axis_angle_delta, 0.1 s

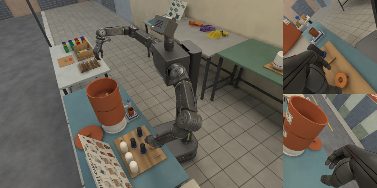R 520 -359 1185, 0 0 -100, 71 71 0, 22, tips 13 22 105, 20 57 105, 5 56 105, -8 34 56, -18 33 50. L 315 317 781, -1 0 -100, -18 98 0, 30, tips 12 -10 105, 12 -68 106, 5 -37 62, -8 -34 56, -18 -32 50. Base. Camera 456 964 1858, -13 -74 -66, -96 27 -11

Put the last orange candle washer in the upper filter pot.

right position: 0.0 0.0 0.0; gripper: 2.2; thumb: 0.0 -0.1 -0.1; index: 0.0 0.0 0.0; ring: 0.0 0.0 0.0; little: 0.0 0.0 -0.1
left position: -0.1 0.0 -1.0; rotation: 0.21 -0.63 -0.75 0.7; gripper: 3.0; thumb: 0.0 0.0 0.0; index: 0.0 0.0 0.0; middle: 0.0 0.0 -0.1; ring: 0.0 0.0 0.0; little: 0.0 0.0 0.0
